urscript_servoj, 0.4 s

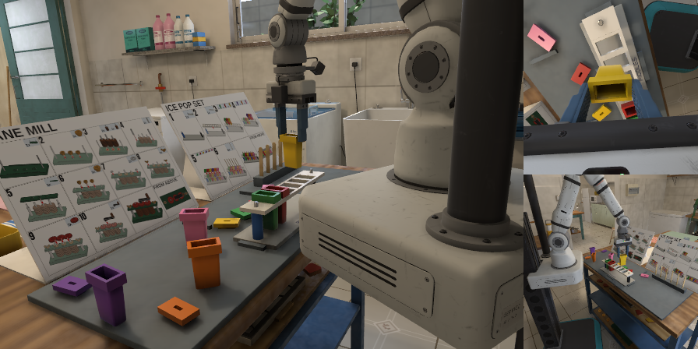R joints -1 17 130 -1 33 80, 447 2 1017, 1 -1 -100, -98 -20 0, 51. Torso joints 589. Base. Camera -287 516 1171, 83 -49 -26, -52 -86 -5
servoj([-0.0118, 0.2968, 2.2710, -0.0165, 0.5682, 1.3999])
rq_move(137)
set_torso([0.589])
set_base([0.000, 0.000, 0.0000])

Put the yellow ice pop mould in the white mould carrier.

servoj([-0.1648, 0.2530, 2.3833, 0.0069, 0.5031, 1.2732])
rq_move(158)
set_base([0.000, 0.000, -0.0002])
